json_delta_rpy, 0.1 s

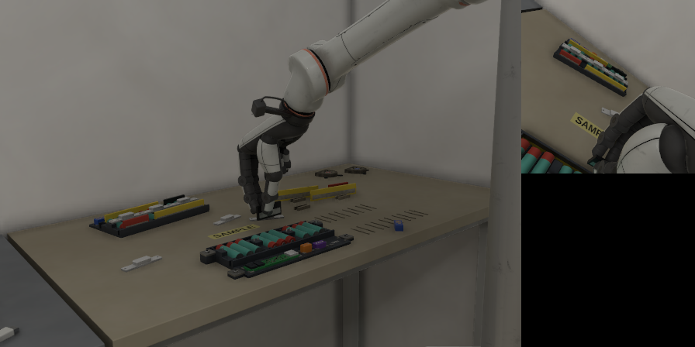R 472 424 876, 0 1 -100, 76 64 1, 2, tips 21 54 177, 34 76 178, 9 78 178, -15 61 80, -31 60 72. Base. Camera -518 355 1149, 98 7 -21, 7 -100 -3

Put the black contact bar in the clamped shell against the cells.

{"arm": {"position": {"x": -23.2, "y": 4.3, "z": 0.1}, "grip": 0.00}}
